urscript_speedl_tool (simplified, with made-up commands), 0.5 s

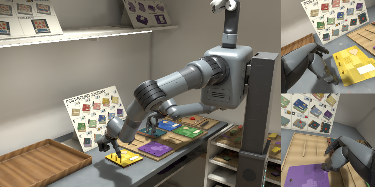R 76 726 1793, -17 98 -10, -34 3 94, 22, tips 17 16 124, 25 65 125, 6 44 75, -13 41 67. L -124 734 1531, 19 96 21, 77 -2 -64, 64, tips 17 8 123, 29 -101 125, 6 -44 75, -13 -40 67. Base. Camera 806, 1 27 96, 100 -3 0

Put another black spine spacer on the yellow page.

right: speedl(in_tool([-0.166, 0.158, -0.042, -0.10, -0.07, 0.50]), a=5)
right: rq_move(218)
right: set_thumb([0.000, 0.006, 0.000])
right: set_index([0.000, -0.004, 0.000])
right: set_middle([0.000, 0.000, 0.000])
right: set_ring([0.000, 0.000, 0.000])
left: speedl(in_tool([0.000, 0.000, 0.000, 0.00, 0.00, 0.00]), a=5)
left: rq_move(84)
left: set_thumb([0.000, 0.000, 0.000])
left: set_index([0.000, 0.000, 0.000])
left: set_middle([0.000, 0.000, 0.000])
left: set_ring([0.000, 0.000, 0.000])
set_base([0.000, 0.000, 0.000])
